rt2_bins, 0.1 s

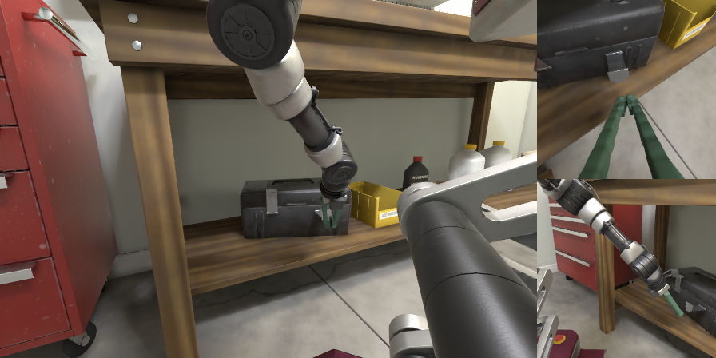R 336 -555 115, 14 -57 -81, -93 -35 9, 0. Camera 217 149 418, 40 -89 -23, -91 -40 -4

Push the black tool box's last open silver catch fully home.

0 131 121 119 124 126 126 255
